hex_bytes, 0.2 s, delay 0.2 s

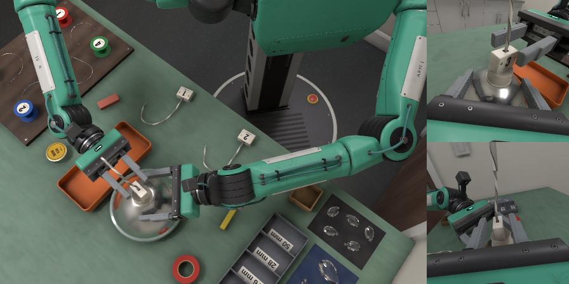R -180 781 243, 72 10 -69, -69 -1 -72, 40. L -164 841 236, -95 32 -2, -2 0 100, 88. Camera 1776, -1 92 40, 100 2 0

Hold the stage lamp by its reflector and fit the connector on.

7E6805792800800800A398018058068027F9809000
